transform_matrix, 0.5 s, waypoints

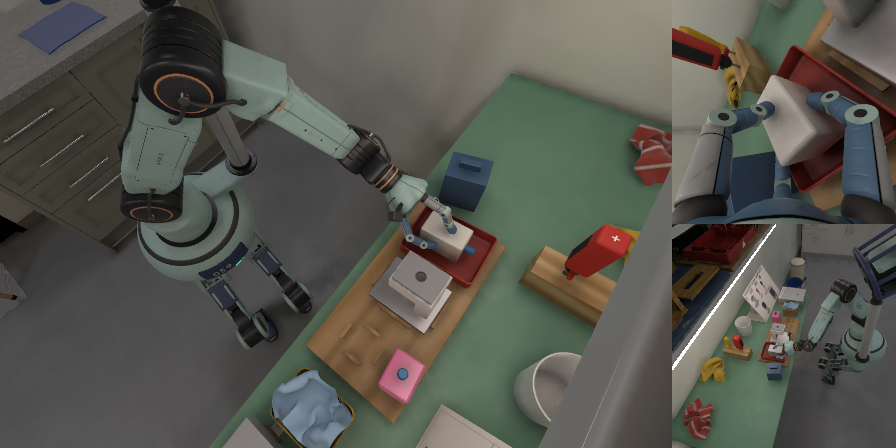R 423 428 79, 84 21 -49, -48 -12 -87, 47, tips 0 -21 146, 34 17 146, -32 16 146. Base. Camera 576 101 722, -44 22 -87, 63 77 -12
matrix: 0.243 -0.477 0.845 0.423 -0.970 -0.122 0.210 0.428 0.003 -0.870 -0.492 0.079; gripper: 0.047; thumb: 0.000 -0.021 0.146; index: 0.034 0.017 0.146; middle: -0.032 0.016 0.146
base: 0.000 0.000 0.000

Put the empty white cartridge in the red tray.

matrix: 0.243 -0.487 0.839 0.422 -0.970 -0.126 0.208 0.428 0.004 -0.864 -0.503 0.078; gripper: 0.051; thumb: 0.000 -0.024 0.146; index: 0.037 0.018 0.146; middle: -0.035 0.017 0.146
